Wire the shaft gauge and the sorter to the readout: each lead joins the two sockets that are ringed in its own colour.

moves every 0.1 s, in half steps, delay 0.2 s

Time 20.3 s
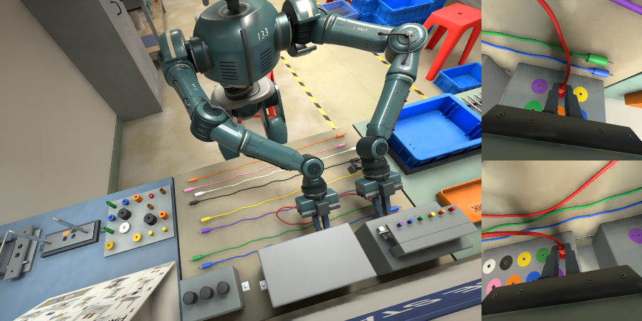C556 R537672292515572433598501522013e464603351 L584674306518572433597500526012e602598400

R500506500 L500504500
R499502506 L499498506
R498496510 L498494508
R496494509 L498494510
R494484517 L496484518
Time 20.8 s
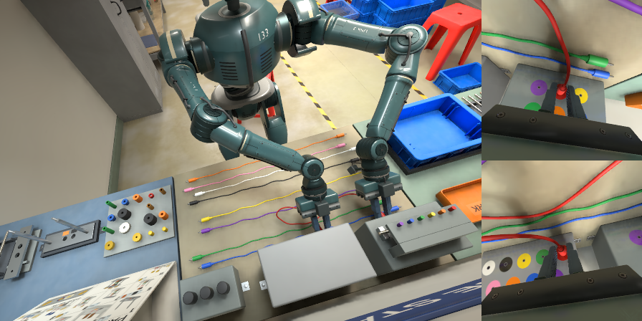C556 R537673292515573433598501522020e463603350 L584674306518572433597499526019e602598401

R487468532500504500500 L493470533500496500500
R472456545500512500500 L488456549500488500500
R447446552500526500500 L487444563500474500500
R421444547500536500500 L489442565500462500500
R397450534500546500500 L495448556500454500500
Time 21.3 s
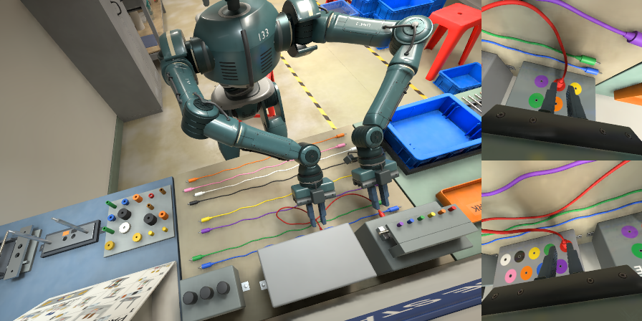C556 R532666300511573432599500517020e460596349 L582667314522572434595500531019e605595406

R383460515500550500500 L500456543500450500500
R376470499500552502500 L504466531500448500500e477478471
R372478488500554502500 L506474520498448500500e473484464
R371486482500554500500 L508486512500448500500
R375494473500554500500 L511496506500448500500
